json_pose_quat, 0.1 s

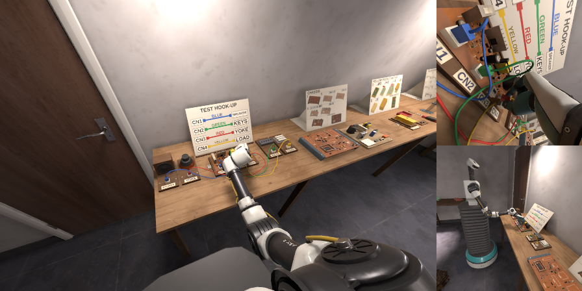R 568 -383 60, 5 -60 -80, 100 2 5, 0, tips 15 37 125, 16 59 126, 7 45 63, -10 42 56, -22 42 51. Base. Head -20 42. Camera 78 -32 694, 69 -25 -68, -34 -94 0
{"arm": {"position": [0.568, -0.383, 0.060], "rotation": [0.244, 0.667, 0.673, -0.205], "gripper": 0.000, "thumb": [0.015, 0.037, 0.125], "index": [0.016, 0.059, 0.126], "middle": [0.007, 0.045, 0.063], "ring": [-0.010, 0.042, 0.056], "little": [-0.022, 0.042, 0.051]}, "base": [0.000, 0.000, 0.000], "head": [-0.348, 0.734]}

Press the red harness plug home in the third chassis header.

{"arm": {"position": [0.569, -0.383, 0.054], "thumb": [0.017, 0.054, 0.119], "index": [0.019, 0.042, 0.120], "ring": [-0.010, 0.042, 0.057]}}
